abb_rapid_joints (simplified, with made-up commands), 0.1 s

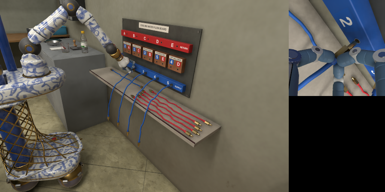R joints 13 44 -10 101 -71 -18 122, 675 -176 869, 67 -3 -74, 32 -89 33, 8, tips 0 -13 133, 8 4 126, -10 9 133. Torso joints 514. Base. Camera -50 -1236 1314, 56 69 -46, 79 -61 4
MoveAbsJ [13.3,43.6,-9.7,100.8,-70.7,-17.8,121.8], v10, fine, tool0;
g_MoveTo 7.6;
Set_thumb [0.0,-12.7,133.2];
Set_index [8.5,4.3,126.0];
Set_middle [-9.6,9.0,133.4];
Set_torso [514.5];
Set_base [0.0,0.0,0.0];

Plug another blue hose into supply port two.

MoveAbsJ [13.9,43.7,-9.0,100.1,-73.2,-17.6,123.5], v30, fine, tool0;
g_MoveTo 0.0;
Set_thumb [0.0,-8.2,130.3];
Set_index [7.5,4.3,126.0];
Set_middle [-3.1,3.3,127.6];
Set_base [0.2,0.0,0.0];
